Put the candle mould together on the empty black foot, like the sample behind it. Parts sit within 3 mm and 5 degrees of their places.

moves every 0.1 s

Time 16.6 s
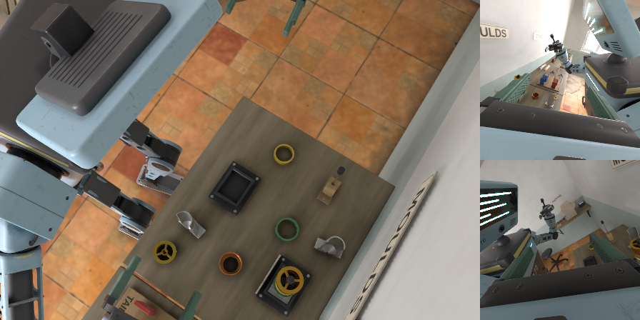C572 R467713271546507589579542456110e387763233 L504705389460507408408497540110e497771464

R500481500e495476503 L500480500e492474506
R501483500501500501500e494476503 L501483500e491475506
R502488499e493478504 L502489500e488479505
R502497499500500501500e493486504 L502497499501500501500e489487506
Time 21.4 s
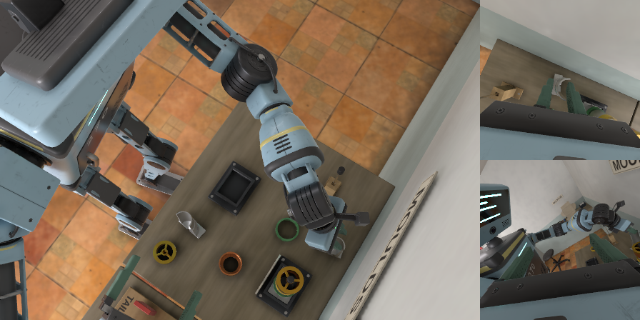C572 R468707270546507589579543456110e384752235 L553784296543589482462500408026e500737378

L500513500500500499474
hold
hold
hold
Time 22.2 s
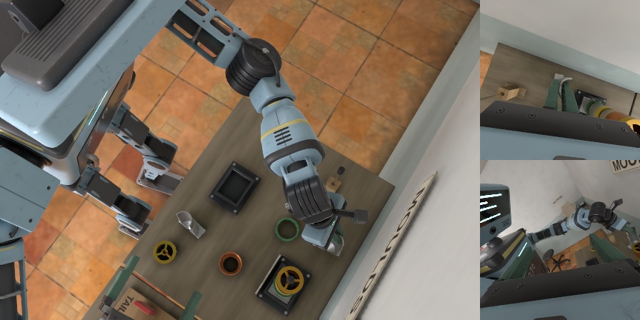C572 R467707270546507589579543456110e384752235 L550778298541589479453500412009e503737381

L481487512500517500500
L480494511500519500500
L479498511500519500500
L478497512499519501500
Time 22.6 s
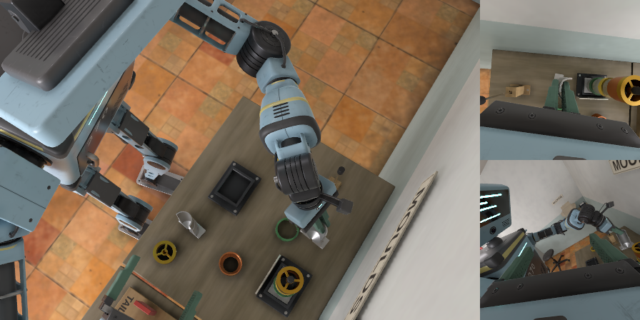C572 R468707270546507589579543456110e384752235 L541775303534589468431501428008e508740394

L478498512500519501500
L479498512500519500500
L479498512500519500500
L479498512500519501500
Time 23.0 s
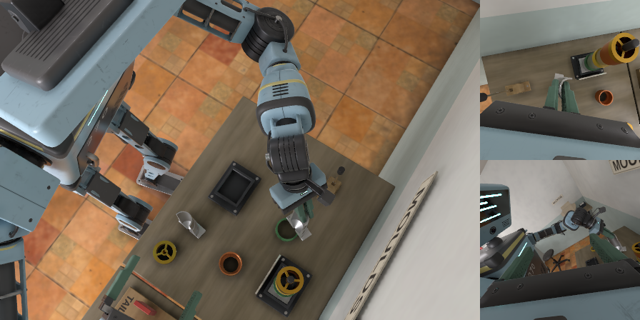C572 R468707270546507589579543456110e384752235 L532775308523589460413501450008e511743404

L479497512500519501500
L478497513500519500500
L478498513500519500500
L479498513500519501500
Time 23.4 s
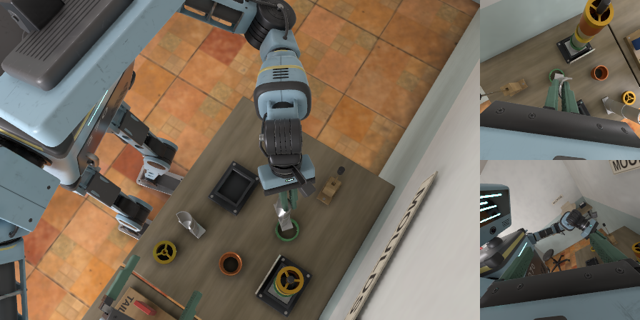C572 R468707270546507589579543456110e384752235 L523774314511589456403501477008e512744413

L479498513500518501500
L478498513500518500500
L478498513500519500500
L478497513500519501500
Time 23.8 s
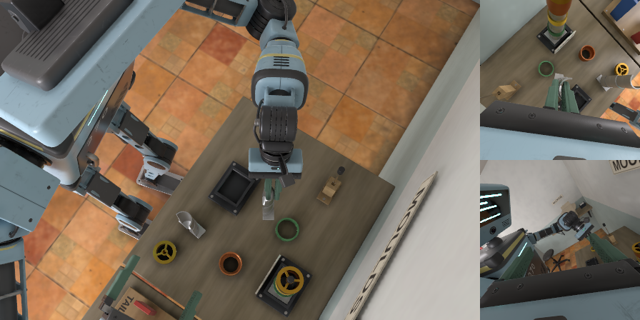C572 R467707270546507589579543456110e384752235 L513773320498589455400500505008e513744419

L479497514500519501500
L479498514500519500500
L479498514500519500500
L478498514500519500500
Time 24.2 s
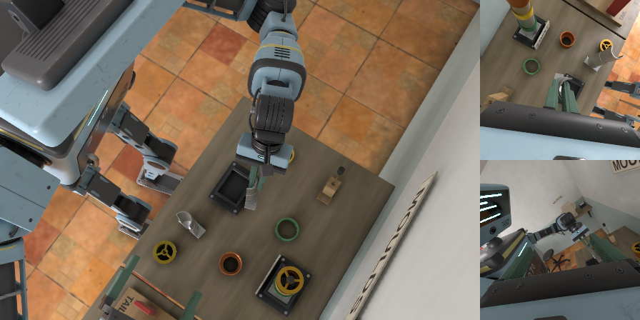C572 R468707270546507589579543456110e384752235 L504772326485589457406500534008e513745423

L479498514500518500500
L480500513500517501500
L485507510500513501500
L490513507500509500500
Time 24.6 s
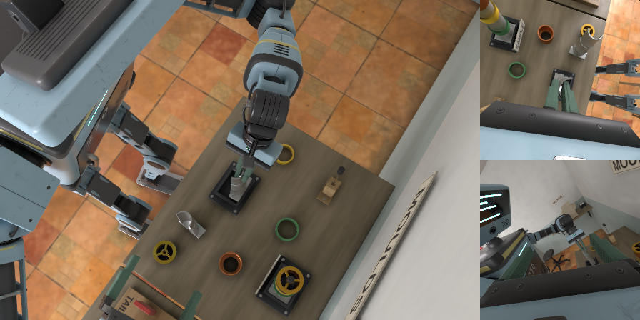C572 R467707270546507589579543456110e384752235 L496774331476589462416500554008e513745426

L495512504
L499507501500501500500
hold
hold
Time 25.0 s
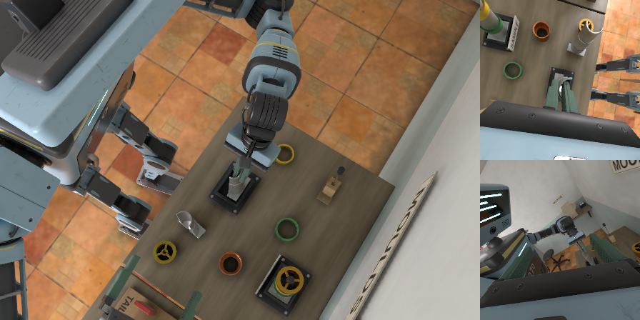C572 R468707270546507589579543456110e384752235 L496777332475589463417500556008e512747427

hold
L499505500500501499500
L499511500501502499500
L499512500
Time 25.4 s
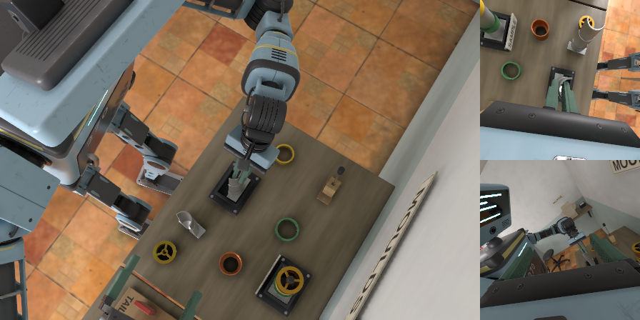C572 R468707270546507589579543456110e384752235 L495780331475590464418500557008e512748427

L500510500
L500509500
L500508500
L500508500
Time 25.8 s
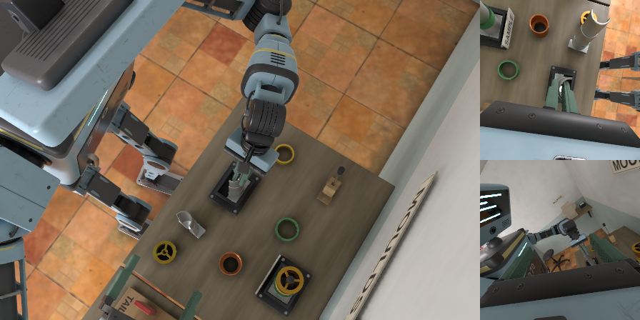C572 R468707270546507589579543456110e384752235 L495784331475590464418500557008e511750427

L500507500
hold
L500506500500500500500
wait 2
L500506500500500500513
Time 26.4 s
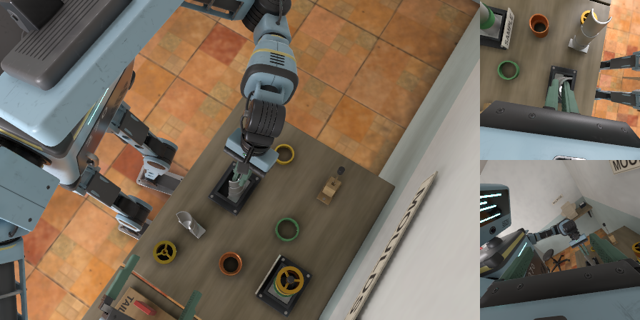C572 R467707270546507589579543456110e384752235 L495784331475590464418501557008e511750427

hold
hold
hold
L500494500
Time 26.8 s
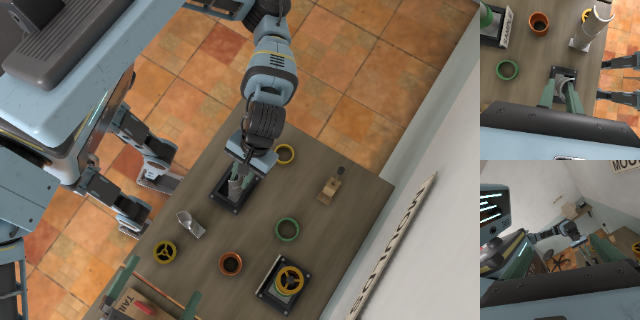C572 R468707270546507589579543456110e384752235 L495786331475590464418501557021e510751427

L500485501
L498475498500500500523
L492468494501501500500
L481471486502502499540
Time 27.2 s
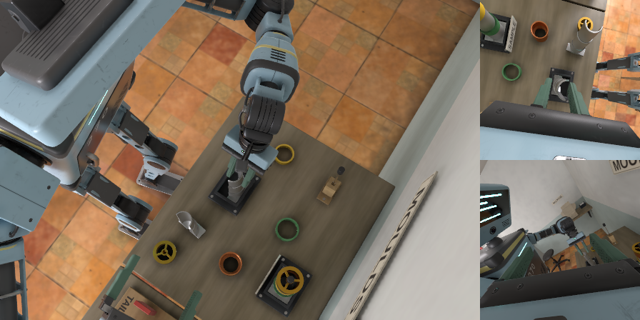C572 R468707270546507589579543456110e384752235 L494776330475590464418501558040e512746425

L470483477503503498527
L462494471503503498518
L459497469503504498500
L460498471503504498500
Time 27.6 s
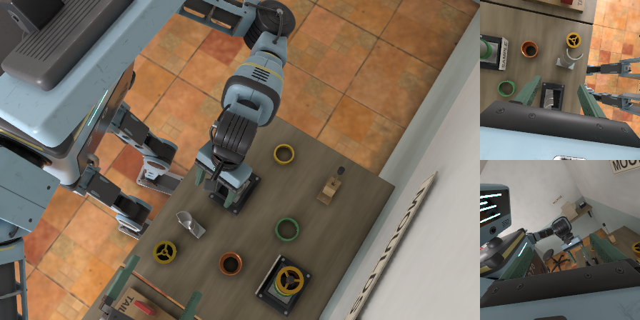C572 R468707270545507589579543456110e384752235 L479772319476592470421500562072e511743407

L461498472503503498500
L469503477502502498500
L480510485501502499500
L491512493500501500503
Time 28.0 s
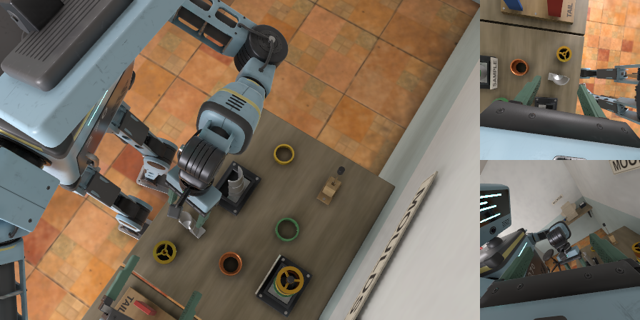C572 R467707270545507589579543456110e384752235 L465773309478594474424500565072e507743392

L497509498
L500504500500500500500
L500502500
hold
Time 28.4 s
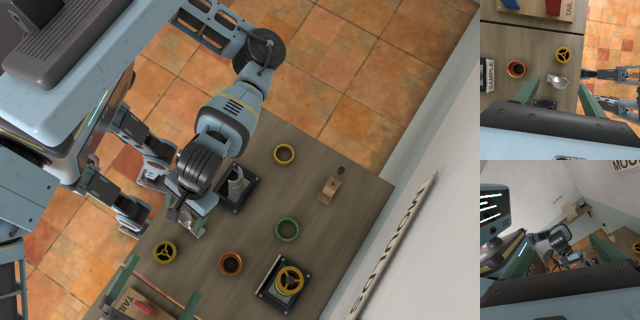C572 R468707270546507589579543456110e384752235 L464776309478594474424500565075e506744392

hold
hold
L500509501500500500497
L499518501500500500493
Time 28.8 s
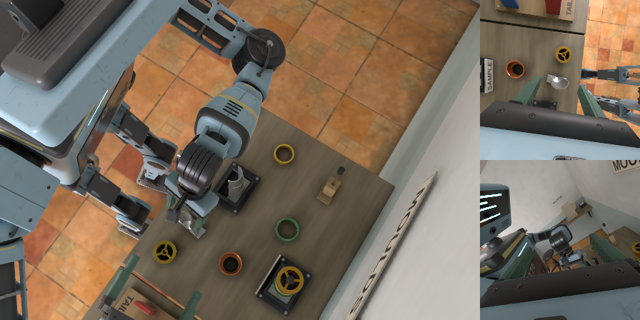C572 R467707270546507589579543456110e384752235 L464778309478594474424500565068e506744392

L499524501
L500525500
L500522500
L499515500500500500460
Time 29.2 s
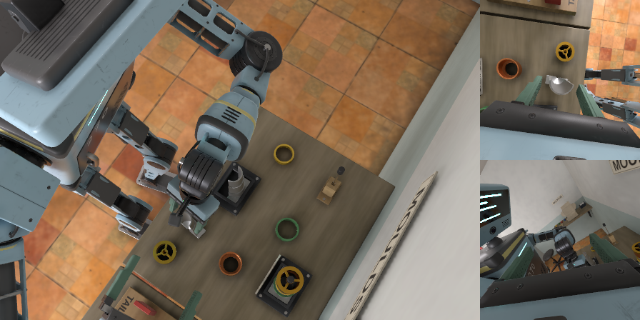C572 R468707270546507589579543456110e384752235 L464788309478594474424500565061e504749394

L500507500500500500460
L500501500500500500460
L500499500500500500490
L500499500500500500490
L500499500500500500490
L500499500500500500490
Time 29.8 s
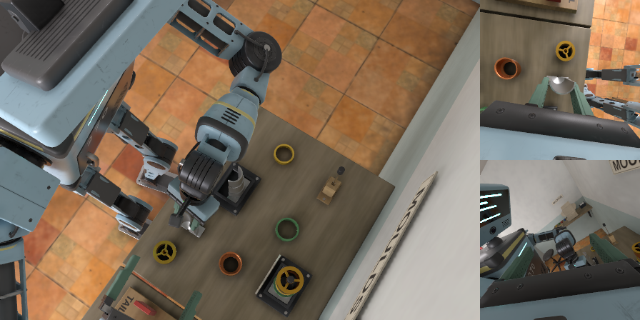C572 R468707270546507589579543456110e384752235 L464789309478594474424500565042e504750394

hold
hold
L500489501
L500479502500498500500
L500476507500492500500
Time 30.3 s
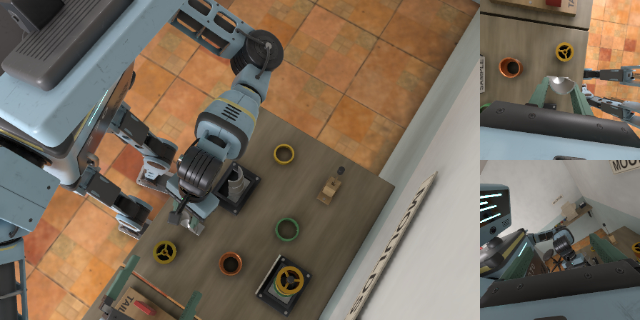C572 R468707270546507589579543456110e384752235 L464783310478594474422500563042e505748394

L500479512500486500500e505499509
L501485516500483500500
L501492517500482500500
L501496517500482500500
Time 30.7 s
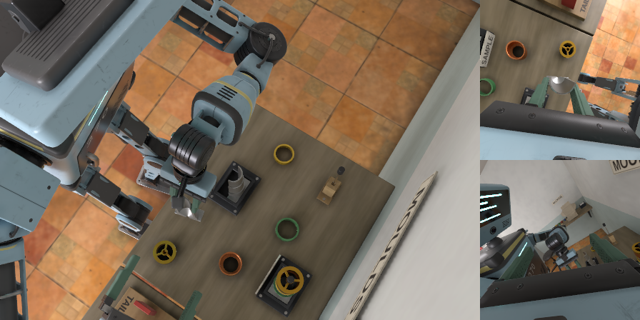C572 R468707270546507589579543456110e384752235 L464778317486594468409500541042e507748398

L501497517500482500500
L502497516500482500500
L503497516500482500500
L504497515501482501500
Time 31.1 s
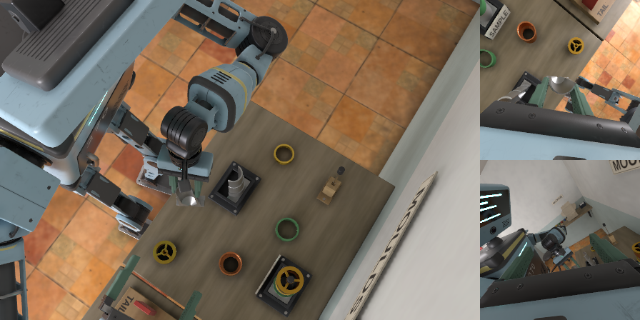C572 R467707270546507589579543456110e384752235 L465777324495594465401500515042e508750404

L505497515501481500500
L507497513500482500500
L509497512500482500500
L510497512500482500500
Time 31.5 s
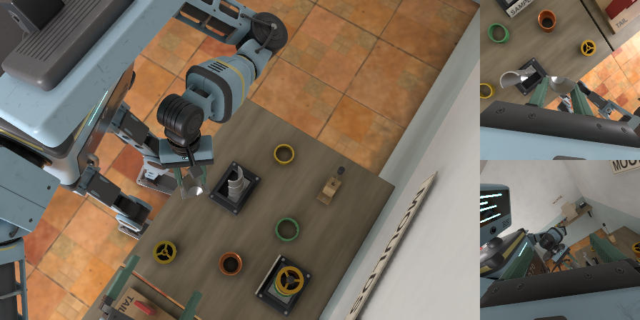C572 R468707270546507589579543456110e384752235 L469775329504594465401499487042e508751407

L511497511500482500500e504495507
L513497510500482500500e508487507
L515497509501482500500e510482507
L516497509501482500500e509483507
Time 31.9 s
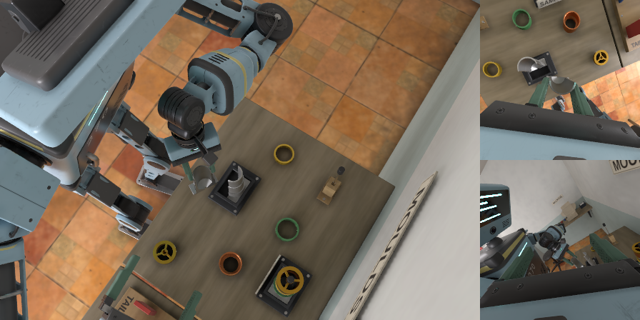C572 R467707270546507589579543456110e384752235 L475774334513594468408499460042e511747410

L517496508500482500500e506488506
L517497508500482500500e506489506
L518497507500482500500e507484506
L518497507500482499500e507481506
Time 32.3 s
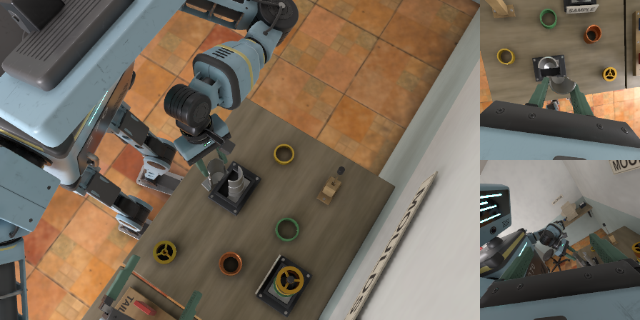C572 R468707270546507589579543456110e384752235 L482773337521594472423499437042e514741413

L516499507500483499500e506483505
L512506506500487500500e503493505
L507513504500493501500e500504505
L503511501500497500500
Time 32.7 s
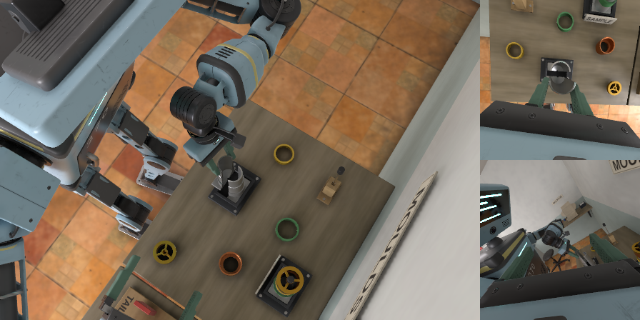C572 R468707270546507589579543456110e384752235 L487776339525594476434498425042e515738416

L501506500
L500503500
hold
hold
hold
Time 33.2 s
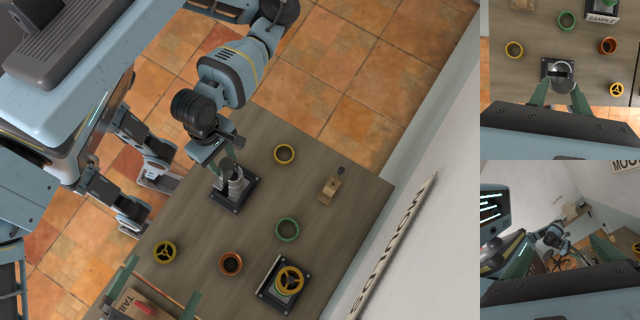C572 R468707270546507589579543456110e384752234 L487778339526594476434499425042e515739416

L504501497
L508504494499499500500
L507507495
L504509498
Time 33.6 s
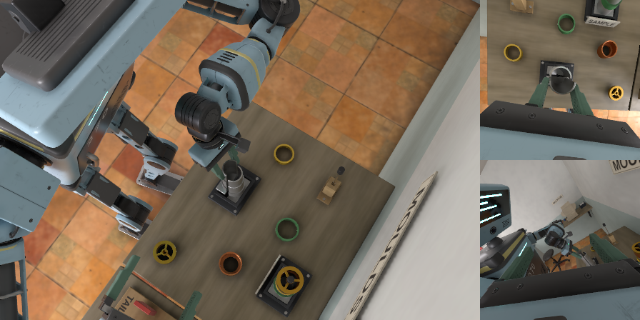C572 R468707270546507589579543456110e384752234 L490779337526593475435498424042e514740416

L502509500
L500509500
L500509500
L500510500
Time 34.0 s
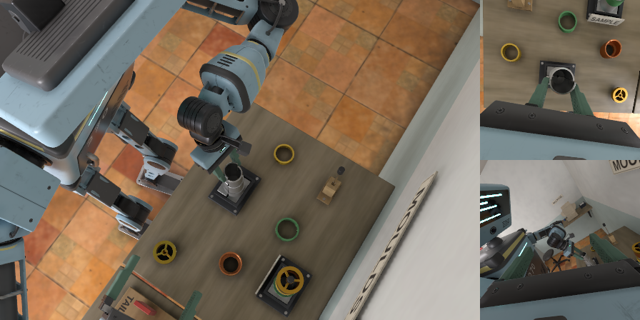C572 R468707270546507589579543456110e384752235 L490784337526593475435498424042e514742417

L500509500
L499508500
L499504500
L499502500
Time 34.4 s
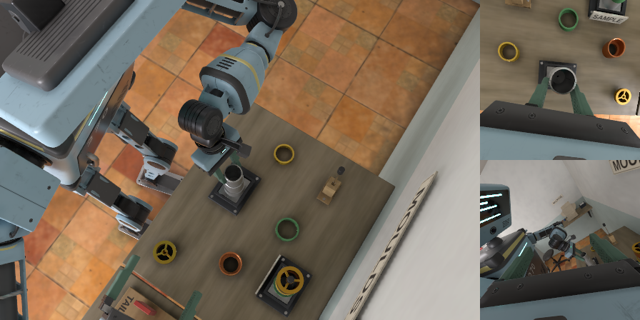C572 R467707270546507589579543456110e384752234 L490786337527593475435498424042e513744418

hold
hold
L500502500501500500518
hold
hold
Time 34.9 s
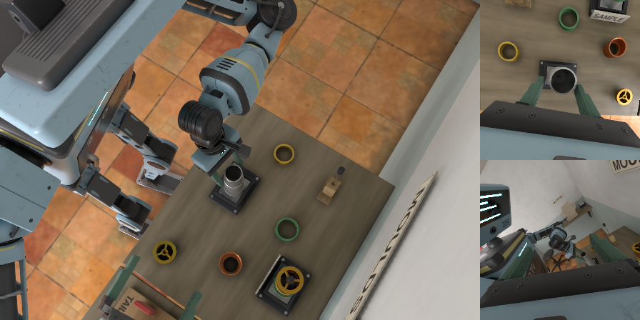C572 R468707270546507589579543456110e384752235 L490787337527593476435499424060e513744417

hold
L499495500
L500485500
L503475498499502500507
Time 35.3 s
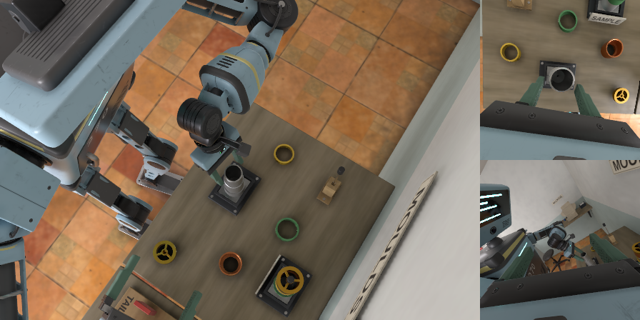C572 R467707270546507589579543456110e384752234 L490783337526593476434499425060e514743417

L506467495498504499500
L512473491498508498512
L519488485496513497500
L524502481495516497505e503494511
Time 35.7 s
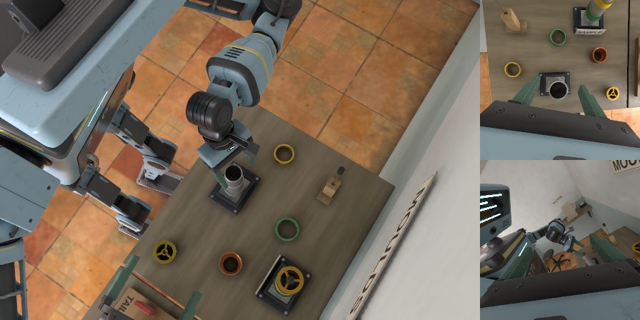C572 R467707270546507589579543456110e384752235 L496774332525591467424498435079e516737418

L524508480495517497500e501498511
L524512480494517496500e499502510
L523515480494517496500
L523520481494517497500
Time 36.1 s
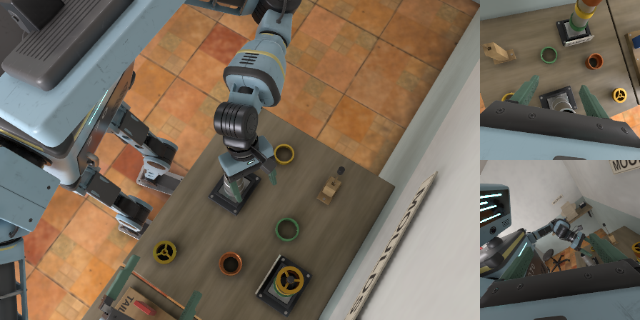C572 R467707270546507589579543456110e384752235 L507780323520587455410498457080e516737422

L523521480494517498500
L522524480494516498503
L522526481493516498500
L521528481493517499500
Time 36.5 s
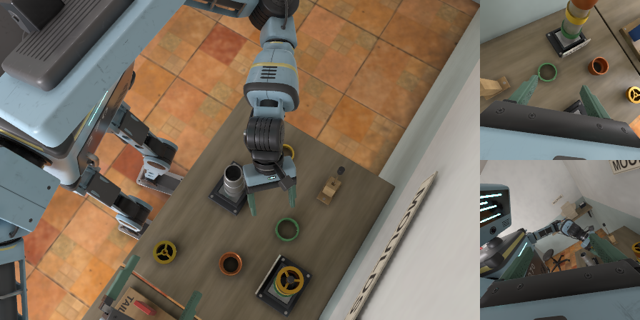C572 R467707270546507589579543456110e384752235 L517790315510582444402499481083e514741423

L521529481494517499500
L519526483494515499500
L514521487495511499500
L510515491496508499500
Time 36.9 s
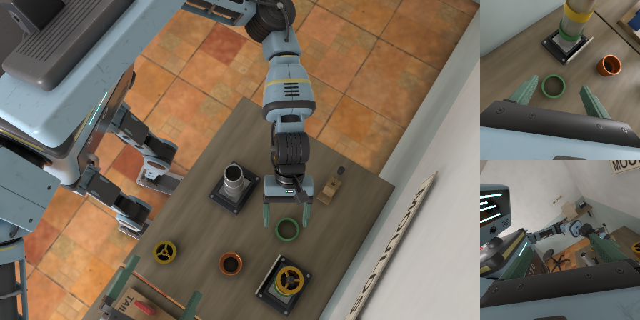C572 R468707270546507589579543456110e384752235 L524800308499577437400499501083e512746418

L505508495498505499500
L502504498
hold
L500501500500500500500
